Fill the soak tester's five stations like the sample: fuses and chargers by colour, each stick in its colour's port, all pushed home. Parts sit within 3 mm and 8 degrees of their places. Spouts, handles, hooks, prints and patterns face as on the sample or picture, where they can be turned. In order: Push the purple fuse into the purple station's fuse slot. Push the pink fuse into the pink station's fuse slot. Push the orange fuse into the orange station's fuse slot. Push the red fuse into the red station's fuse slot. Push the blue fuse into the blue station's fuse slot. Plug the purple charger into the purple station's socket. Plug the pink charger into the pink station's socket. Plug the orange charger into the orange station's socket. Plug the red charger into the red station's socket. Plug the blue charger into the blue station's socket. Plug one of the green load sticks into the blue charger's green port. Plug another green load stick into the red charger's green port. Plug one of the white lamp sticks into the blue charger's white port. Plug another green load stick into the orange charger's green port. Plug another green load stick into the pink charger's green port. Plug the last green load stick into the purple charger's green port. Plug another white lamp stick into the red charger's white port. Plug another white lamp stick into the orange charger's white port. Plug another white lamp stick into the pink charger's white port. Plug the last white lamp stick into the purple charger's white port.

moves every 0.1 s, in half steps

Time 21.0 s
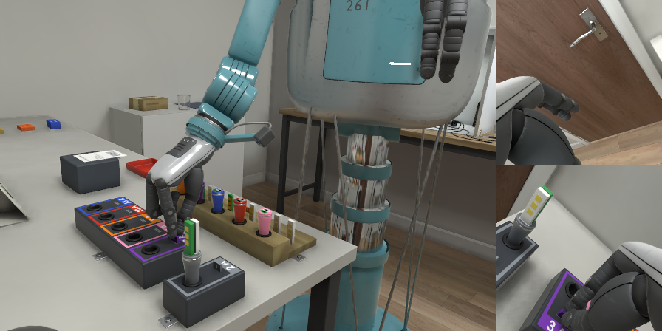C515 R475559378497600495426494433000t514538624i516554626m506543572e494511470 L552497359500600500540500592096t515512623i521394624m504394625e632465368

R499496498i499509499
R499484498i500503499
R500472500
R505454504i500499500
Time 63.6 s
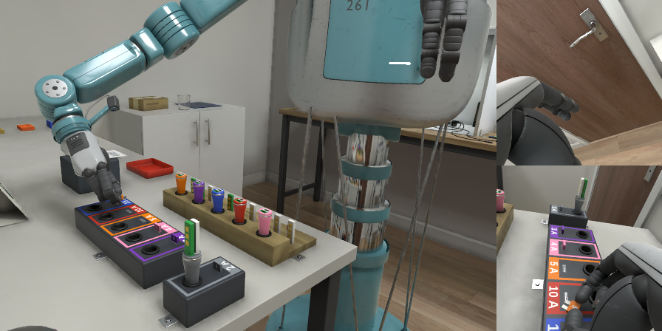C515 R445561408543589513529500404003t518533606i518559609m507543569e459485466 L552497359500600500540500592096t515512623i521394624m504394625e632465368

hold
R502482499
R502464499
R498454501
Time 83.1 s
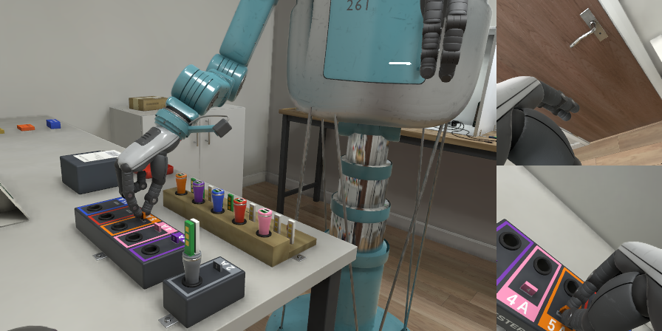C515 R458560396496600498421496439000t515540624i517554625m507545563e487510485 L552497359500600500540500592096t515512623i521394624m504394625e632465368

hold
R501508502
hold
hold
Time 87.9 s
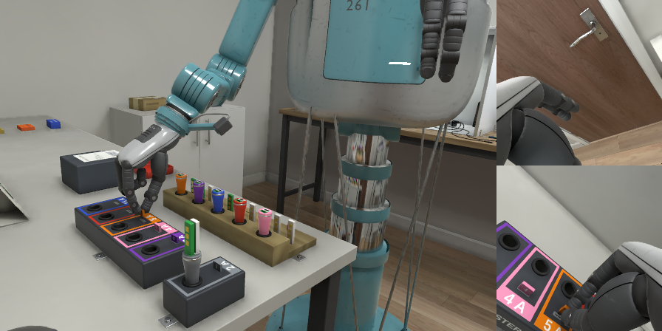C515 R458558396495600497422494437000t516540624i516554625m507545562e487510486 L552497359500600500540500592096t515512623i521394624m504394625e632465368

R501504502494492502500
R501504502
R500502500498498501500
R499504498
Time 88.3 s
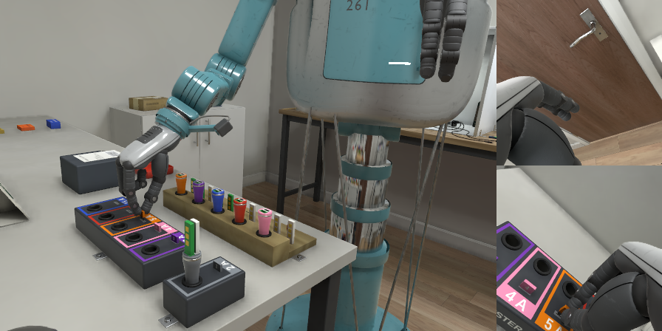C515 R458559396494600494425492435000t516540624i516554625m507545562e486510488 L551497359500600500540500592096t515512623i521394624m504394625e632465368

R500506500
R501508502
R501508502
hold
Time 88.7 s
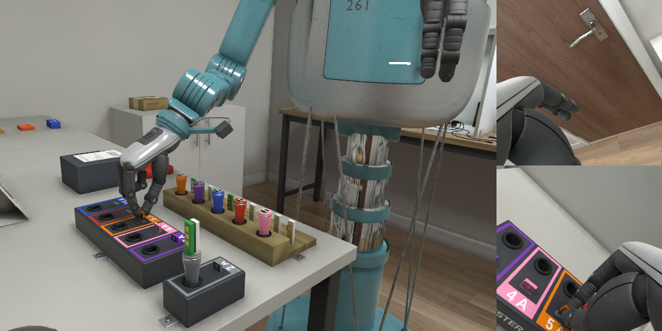C515 R458559396493600494425491435000t516540624i516554625m507545562e486510488 L552497359500600500540500592096t515512623i521394624m504394625e632465368

hold
R500502500
R500498500
R500496500
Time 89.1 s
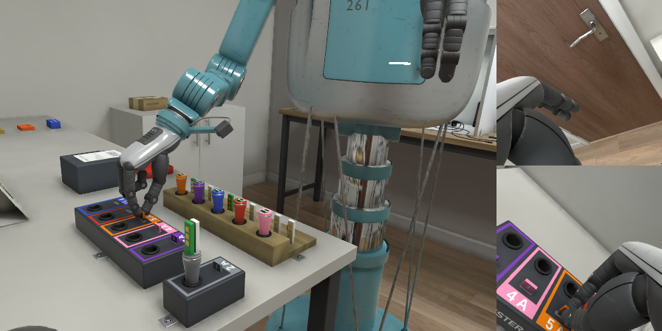C515 R458559396493600494425491435000t516540624i516554625m507545562e486510488 L552497359500600500540500592096t515512623i521394624m504394625e632465368

R500494500t501509497
R500494500
hold
hold
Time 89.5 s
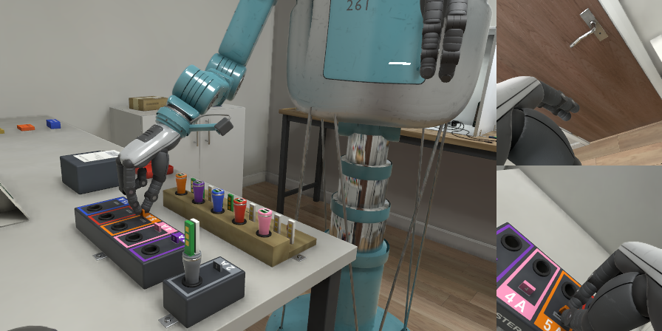C515 R458558396493600495425491435000t516540624i516554625m507545562e486510488 L552497359500600500540500592096t515512623i521394624m504394625e632465368

hold
R500502500
R500504497
hold
hold
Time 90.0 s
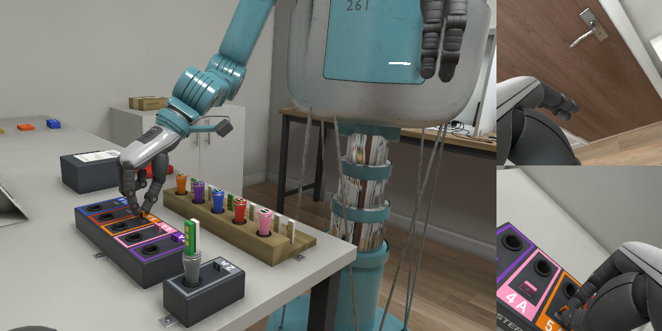C515 R458559396493600495425491435000t516540624i516554625m507545562e486510488 L552497359500600500540500592096t515512623i521394624m504394625e632465368

hold
R500502500499498498500
R498504501498496497500
R500502503498496497500
hold
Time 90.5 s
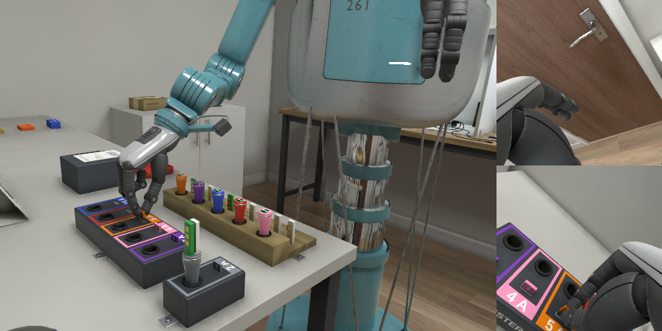C515 R458559396495600493426492433000t516540624i516554625m507545562e486510489 L552497359500600500540500592096t515512623i521394624m504394625e632465368

R500502500
hold
hold
R498502501
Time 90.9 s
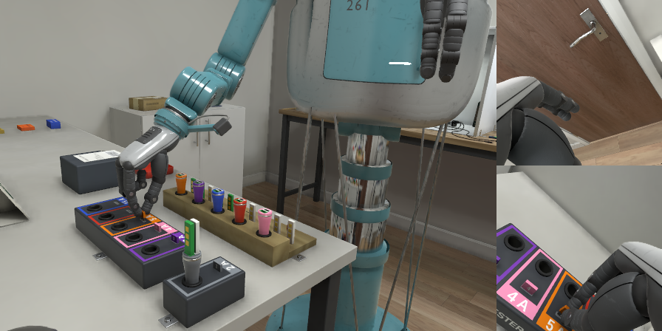C515 R458559396495600493426492433000t516540624i516554625m507545562e486510489 L552497359500600500540500592096t515512623i521394624m504394625e632465368

R498504501
R500506503
hold
R500506500
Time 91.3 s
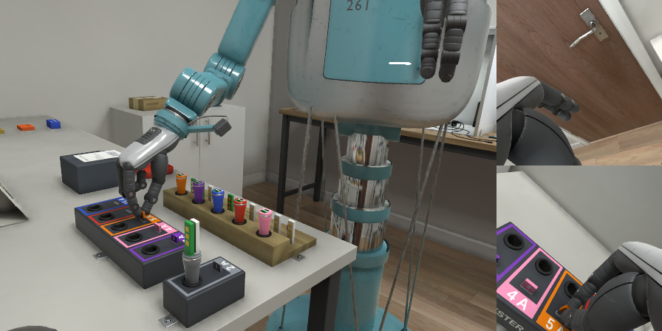C515 R458559396495600493426492433000t516540624i516554625m507545562e486510489 L552497359500600500540500592096t515512623i521394624m504394625e632465368

hold
hold
hold
R500504500505500504500
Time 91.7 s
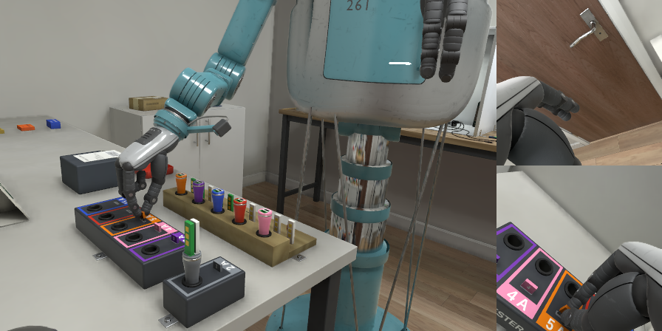C515 R458560396495600493426492433000t516540624i516554625m507545562e486510489 L552497359500600500540500592096t515512623i521394624m504394625e632465368

R502502499509500509500
R502504499507500507500
hold
R501506502
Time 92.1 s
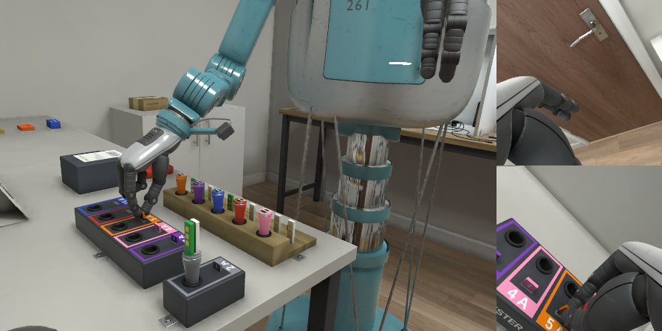C515 R458560396491600497427491433000t516540624i516554625m507545562e486510487 L552497359500600500540500592096t515512623i521394624m504394625e632465368

R501508502
hold
hold
R500504500
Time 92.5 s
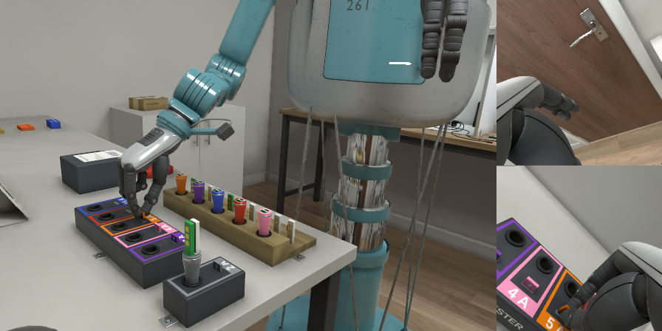C515 R458560396491600497427491433000t516540624i516554625m507545562e486510487 L552497359500600500540500592096t515512623i521394624m504394625e632465368

R500500500
R500500503
Re494496502
hold
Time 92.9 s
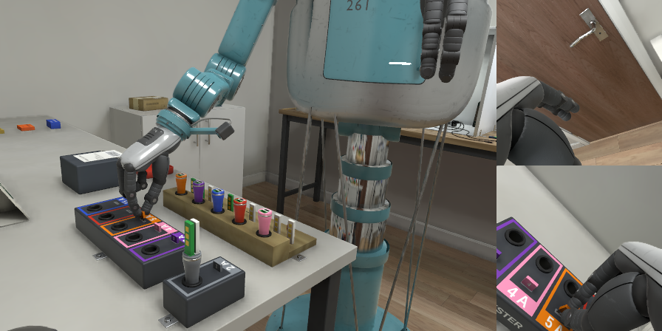C515 R458560396491600497427492433000t516540624i516554625m507545562e486510487 L552497359500600500540500592096t515512623i521394624m504394625e632465368

Rt500509497
hold
hold
R500498500
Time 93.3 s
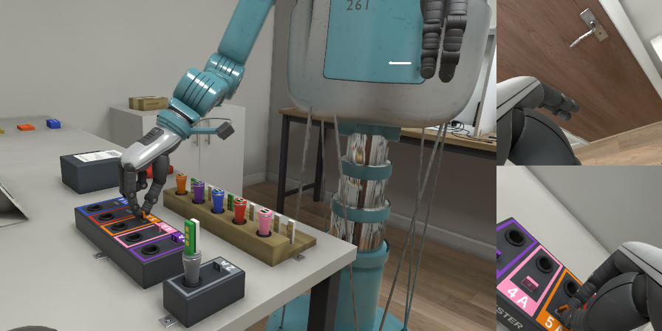C515 R458559396491600497426492433000t516540624i516554625m507545562e485509487 L552497359500600500540500592096t515512623i521394624m504394625e632465368

R500496500502500503500
R502496496511500512500
R505498494519500519500
R504498495515500514500
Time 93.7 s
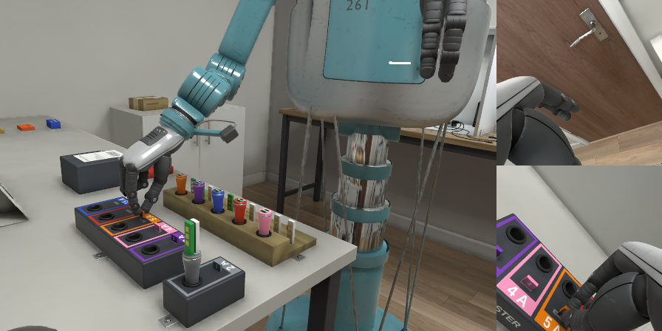C515 R458559396484599504427491432000t515540624i516554625m507545562e487510484 L551497359500600500540500592096t515512623i521394624m504394625e632465368

R500500497
hold
hold
hold
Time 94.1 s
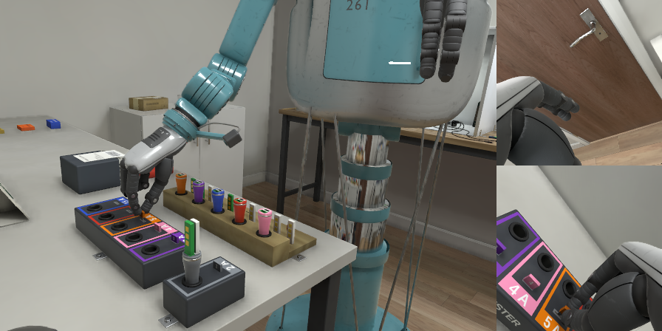C515 R458559396482598507427491432000t515540624i516554625m507545562e487510483 L551497359500600500540500592096t515512623i521394624m504394625e632465368

R498500501491502494500
R498500504482504486500
R499500506478504484500
R498498504479504485500
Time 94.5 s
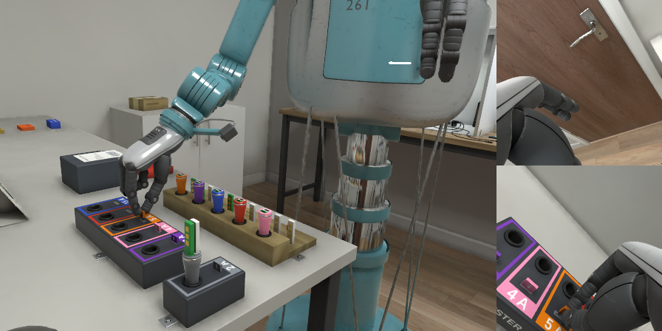C515 R458559396489599497425490434000t515540624i516554625m507545562e487510487 L551497359500600500540500592096t515512623i521394624m504394625e632465368

R500500503486502491500
R500500500
hold
hold
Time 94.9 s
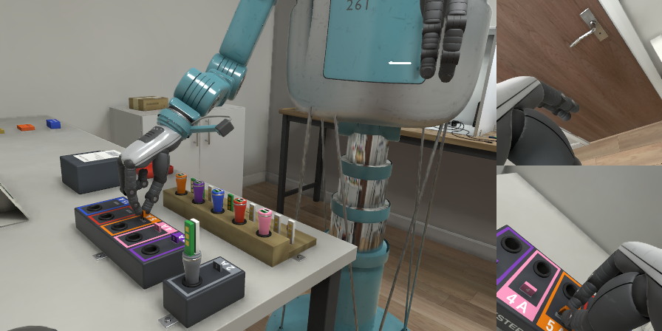C515 R458559396493599491424489436000t515540624i516554625m507545562e487510489 L552497359500600500540500592096t515512623i521394624m504394625e632465368

hold
R500500500502502503500
R502502499505504504500
R502502499
